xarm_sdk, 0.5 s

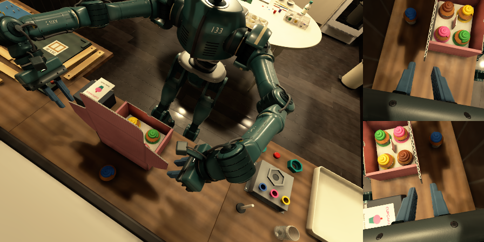R 640 -204 203, 7 53 -85, 100 2 10, 25. L 631 203 205, 10 -49 -87, -99 -2 -10, 30. Base. Camera 788 222 715, -51 -14 -85, -50 85 16
right.set_servo_cartesian([640.4, -203.6, 203.0, 173.5, -31.5, 94.3])
right.set_gripper_position(190)
left.set_servo_cartesian([631.4, 203.3, 204.6, -173.3, -29.2, -92.4])
left.set_gripper_position(230)
base.move(0.0, 0.0, 0.0)

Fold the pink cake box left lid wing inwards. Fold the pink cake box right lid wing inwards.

right.set_servo_cartesian([640.7, -182.1, 188.5, 180.2, -27.3, 90.7])
right.set_gripper_position(110)
left.set_servo_cartesian([634.8, 175.6, 190.1, -179.9, -18.3, -89.2])
left.set_gripper_position(142)
base.move(0.2, 0.0, 0.0)
